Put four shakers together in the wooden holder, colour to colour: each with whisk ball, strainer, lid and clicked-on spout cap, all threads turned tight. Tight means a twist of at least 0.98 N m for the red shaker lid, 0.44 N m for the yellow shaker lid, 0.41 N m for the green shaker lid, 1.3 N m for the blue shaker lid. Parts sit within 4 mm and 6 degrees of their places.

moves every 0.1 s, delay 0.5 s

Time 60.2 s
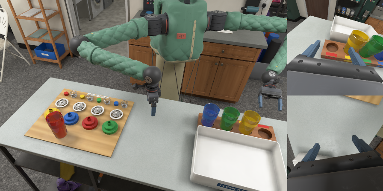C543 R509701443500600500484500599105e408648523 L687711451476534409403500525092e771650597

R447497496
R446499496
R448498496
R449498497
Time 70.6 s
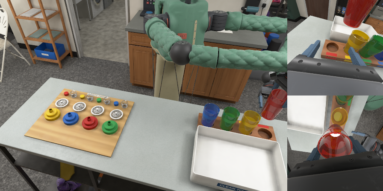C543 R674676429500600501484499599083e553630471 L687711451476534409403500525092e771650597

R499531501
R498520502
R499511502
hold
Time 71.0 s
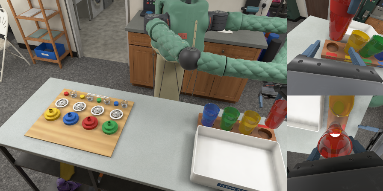C543 R681696429500600500484500599083e560641472 L687712451476534409403500525092e771650597

hold
hold
hold
R498498501
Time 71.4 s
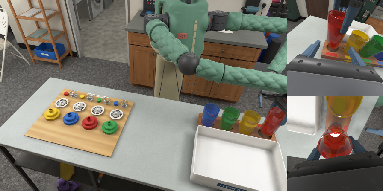C543 R681707429500600500484500599083e560646472 L687711451476534409403500525092e771650597

R496498501
R495498502
hold
hold
R499498501
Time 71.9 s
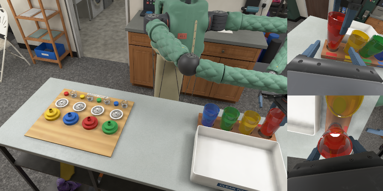C543 R681707429500600500484500599083e560646472 L687711451476534409403500525092e771650597

hold
R498499499
R495500495
R494502494
R496506497
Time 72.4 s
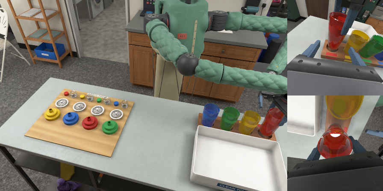C543 R680707429500600500484500599083e559646471 L687711451476534409403500525092e771650597

R498510500
R499511501
R499509501
R499509502
R499514501
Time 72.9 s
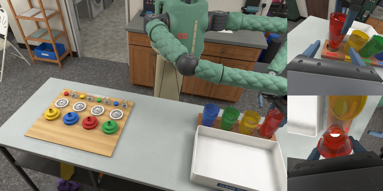C543 R679708427500600500484500599083e559648471 L687711451476534409403500525092e771650597

R499516500
R498516499
R498516499
R498514500
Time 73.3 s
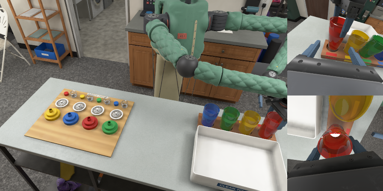C543 R679712427500600500484500599083e559649471 L687711452476534409403500525092e771650597

R498513501
hold
R498508500
hold
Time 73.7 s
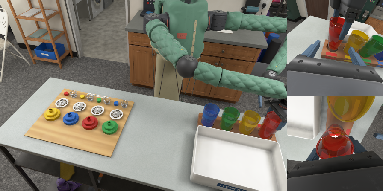C543 R679715428500600500484500599084e560652471 L687711452476534409403500525092e771650596

hold
hold
R498497500
R498487500
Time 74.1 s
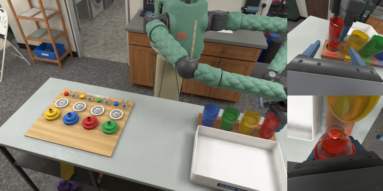C543 R679717428500600500484500599084e560653471 L687711451476534409403500525092e771650596

R498475501
R497468503
R495472503
R493482501
R490492499
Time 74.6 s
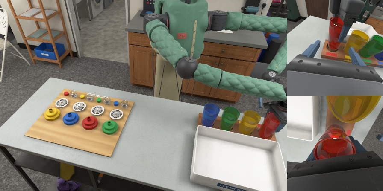C543 R679717427500600500484500599083e560652471 L687712451476534409403500525092e771650596

R489497498
R492499499
hold
hold
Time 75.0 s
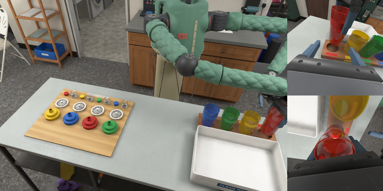C543 R678706427500600500484500599083e557646471 L687711451476534409403500525092e771650597

hold
hold
hold
hold
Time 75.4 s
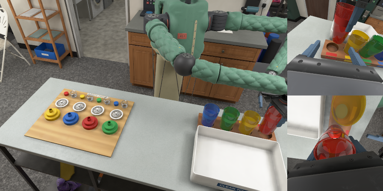C543 R675706426500600500484500599083e555646470 L687712451476534409403500525092e771650597

hold
hold
hold
hold
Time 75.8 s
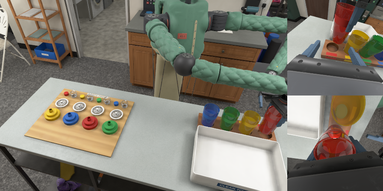C543 R675705427500600500484500599083e555646470 L687711451476534409403500525092e771650597

hold
R499498501
hold
R499498502
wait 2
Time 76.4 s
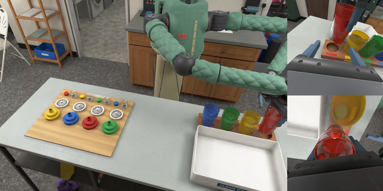C543 R675705427500600500484500599083e555646470 L687711451476534409403500525092e771650597

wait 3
R511499507
R521501512
R517506510
R505510503
R498512501
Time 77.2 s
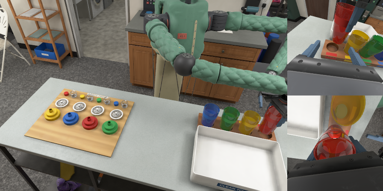C543 R675705427500600500484500599083e555646470 L687711451476534409403500525092e771650597

R496511501
R497510501
R499510501
R500510502
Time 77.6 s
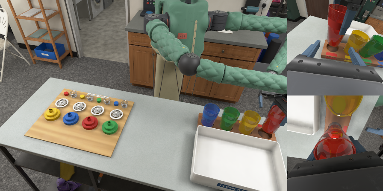C543 R682709430500600500484500599083e561647472 L687712451476534409403500525092e771650597

R499510502
R498509501
R498508500
R498508500
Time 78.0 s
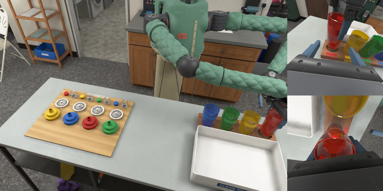C543 R681714430500600500484500599083e561650472 L687711451476534409403500525092e771650597

R498507501
R498506501
R499505501
R499505501
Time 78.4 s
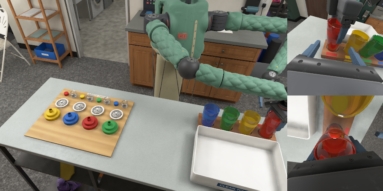C543 R682719430500600500484500599083e561653472 L687711451476534409403500525092e771650597

R498504501
R498503501
R498501501
hold
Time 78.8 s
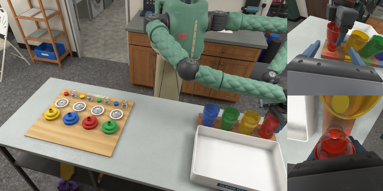C543 R681723430500600500484500599083e561655472 L687711451476534409403500525092e771650597

hold
R499500501500500500514
hold
hold
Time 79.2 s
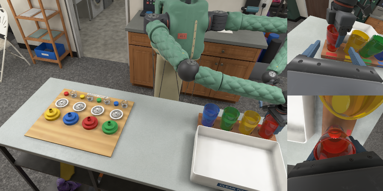C543 R681725429500600500484500599083e561656472 L687711451476534409403500525092e771650597

hold
hold
hold
R498492502
R498482502
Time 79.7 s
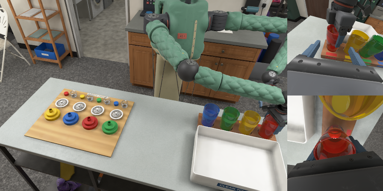C543 R681725429500600500484500599095e561657472 L687711451476534409403500525092e771650597

R498470501
R499458501
R495451503
R486452505
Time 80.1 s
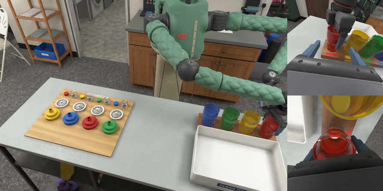C543 R681725429500600500484500599097e561656472 L687711451476534409403500525092e771650597

R474457507500500500473
R462466511
R454478513
R450489514e457494493
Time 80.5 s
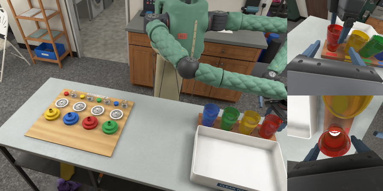C543 R681711430500600500484500599097e559647471 L687711451476534409403500525092e771650597

R449497515e457499494
R448502516
R448505516
R448507516
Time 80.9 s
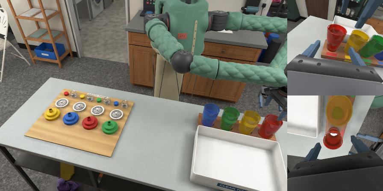C543 R669695433500600500484500599097e542639468 L687711451476534409403500525092e771650597

R447507515
R447508515
R449508515
R448508516
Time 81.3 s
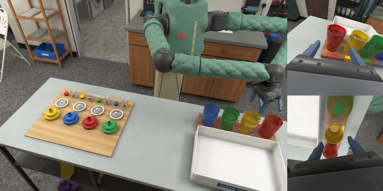C543 R647694439501600500484501599070e519638466 L687711451476534409403500525092e771650597

R449507516
R449507515e458505510
R449506515e459503512
R449506515
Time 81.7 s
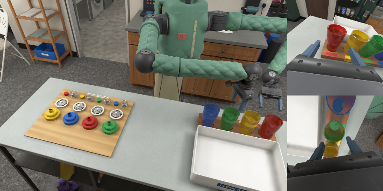C543 R625697446501600500484500599070e496640467 L687711451476534409403500525092e771650597

R449507515
R449506514
R448507515
R449507515e458504523
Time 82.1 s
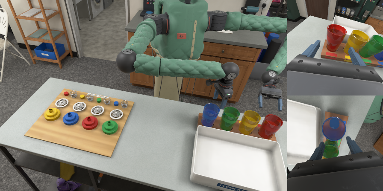C543 R603701452500600500484500599070e474641473 L687711451476534409403500525092e771650597

R448507515
R450506515
R449506516
R448506515
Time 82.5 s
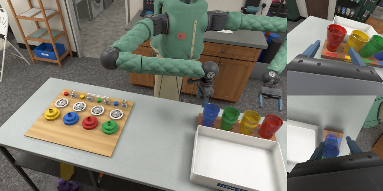C543 R581704459501600500484500599070e453644482 L687711451476534409403500525092e771650597

R448507515e461505535
R449507515e462504537
R448506515e463506540
R449507515e465506542
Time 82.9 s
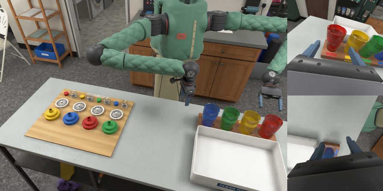C543 R559707465500600500484500599070e433646496 L687711451476534409403500525092e771651597

R448507515e467506544
R449507515e469504546
R450506515
R449506515
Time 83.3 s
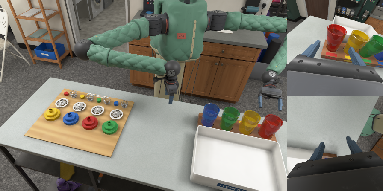C543 R537711471501600500484500599070e414648514 L687711451476534409403500525092e771650597

R450507515
R451509515
R452511514
R451513514
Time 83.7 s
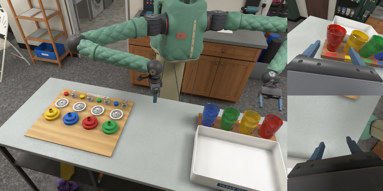C543 R514714478501600500484500599070e399650537 L687711451476534409403500525092e771651597

R458515512
R465518511
R478517508
R488515504
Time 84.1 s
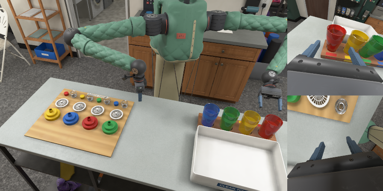C543 R492718484501600500484500599070e389652561 L687711451476534409403500525092e771651597

R496510502
hold
hold
hold
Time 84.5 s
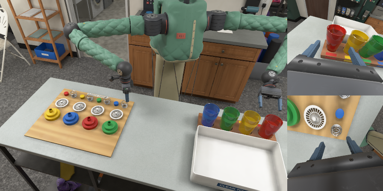C543 R475726489501600500484500599070e385652577 L687711451476534409403500525092e771651597

R500498501
hold
hold
R502499500
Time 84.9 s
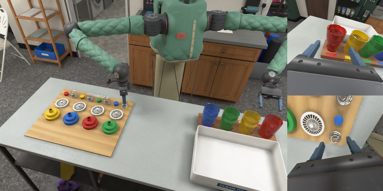C543 R473730490500600500484500599070e385652578 L686711451476534409403500525092e771651597

hold
hold
hold
R500506501
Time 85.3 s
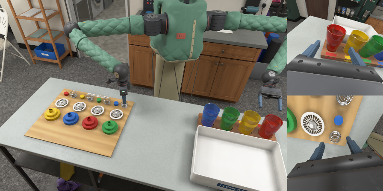C543 R473730490500600500484500599070e385652578 L686711451476534409403500525092e771651597

R500515501
R501521501
R501523502
R500519501
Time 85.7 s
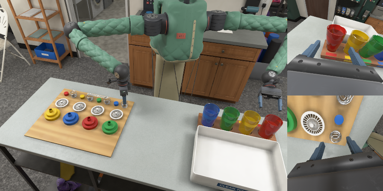C543 R473730489500600500484500599070e385653577 L686711451476534409403500525092e771651597

R500512501
R500505502
hold
hold
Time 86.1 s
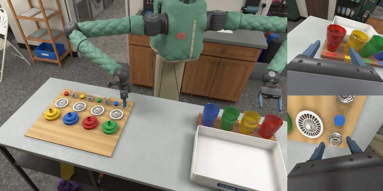C543 R473739489500600500484500599070e386653575 L687711451476534409403500525092e771651597

R501498501500500500473
hold
hold
R500499501
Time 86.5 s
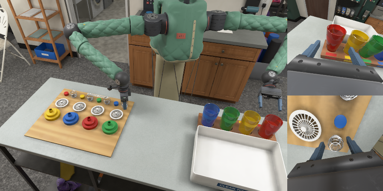C543 R473743489500600500484500599070e386653574 L686711451476534409403500525092e771651597

R500497501
R500489501
R501477501499500500495
R506464499
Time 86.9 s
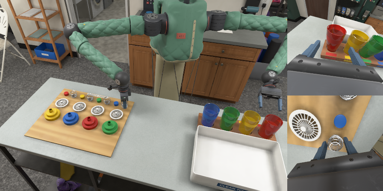C543 R473742489500600500484500599047e386653574 L687711451476534409403500525092e771651597

R513455497
R524456494
R534462491
R541469489
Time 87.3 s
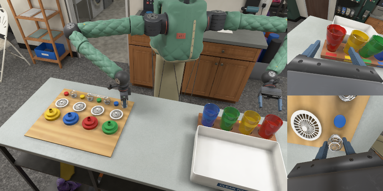C543 R473738489500600500484500599046e385653576 L686711451476534409403500525092e771651597

R546475488
R549482487
R550487487
R551489487500500500500
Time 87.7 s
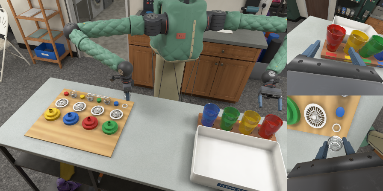C543 R483720487500600499484501599046e387652568 L687711451476534409403500525092e771651597

R551491488
R552492487
R551492487
R551492487
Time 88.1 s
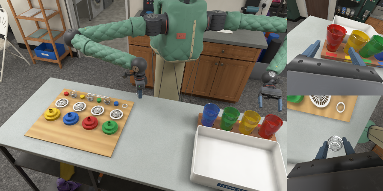C543 R504712480500600500484500599046e395653545 L687711451476534409403500525092e771651597

R550493487
R551492486e545466452 Le499500493
R550492486e545462456
R554489485e552475455
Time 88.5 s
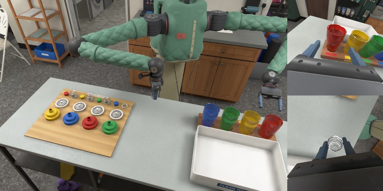C543 R527708474500600500484500599046e409654520 L687711451476534409403500525092e771650597

R552492486e551493460
R550492486
R549492487
R549492487
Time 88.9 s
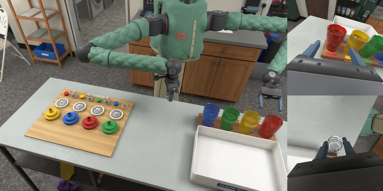C543 R549706467500600500484500599046e427646501 L687711451476534409403500525092e771650597

R550492486
R550492486e552496475
R551492487
R550491487
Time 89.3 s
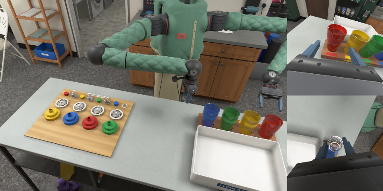C543 R572703461500600500484500599046e448643485 L687712451476534409403500525092e771651597

R549492487
R549492486
R548492486
R549492487e555497490
